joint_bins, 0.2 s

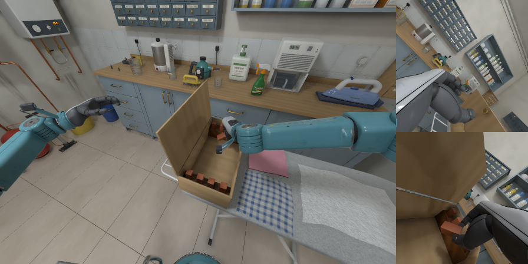R joints 100 28 -112 110 22 -65 91, 567 -74 996, 38 -4 -93, 90 26 35, 8, tips 15 31 124, 15 63 125, 7 45 63. L joints 24 58 -6 78 150 -60 9, 509 356 1147, -3 -99 13, -100 3 0, 47, tips 15 -16 124, 21 -78 126, 4 -78 125. Torso joints 335. Base. Head 6 43. Camera 141 8 1396, 73 7 -68, 10 -99 0

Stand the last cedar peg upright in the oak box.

136 126 118 126 126 140 112 0 128 128 128 128 128 128 128 128 128 128 128 128 128 128 128 128 124 128 128 128 128 128 128 128 128 128 128 128 128 128 128 128
